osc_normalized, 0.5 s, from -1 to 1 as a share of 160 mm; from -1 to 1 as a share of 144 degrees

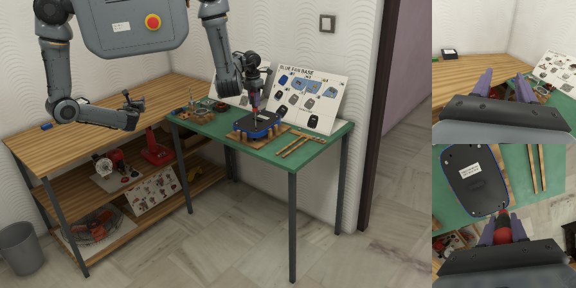R 304 -436 228, -1 -1 -100, -90 -44 1, 30. L 458 118 272, 99 -8 -6, -8 -100 0, 50. Base. Camera -1214 -107 933, 86 -7 -51, -14 -98 -11

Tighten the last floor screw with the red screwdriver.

[-0.003, -0.002, 0.041, 0.001, -0.002, 0.204, 0.99, 0.000, 0.000, 0.000, 0.000, 0.000, 0.000, -0.06, 0.000, 0.000, 0.000]
